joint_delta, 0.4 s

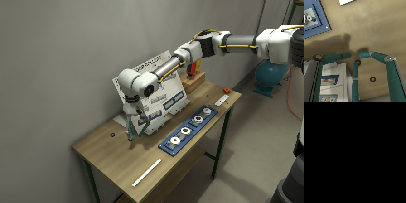R joints 68 50 -84 96 74 -80 43, 585 -292 57, -1 0 -100, 100 6 -1, 24, tips 0 -18 199, 16 9 199, -16 9 199. Torso joints 483. Base. Camera 479 452 801, 3 -80 -60, -100 -3 -1

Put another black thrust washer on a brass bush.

R491473502402502528427501t500500500i500500500m500500500 B500500500
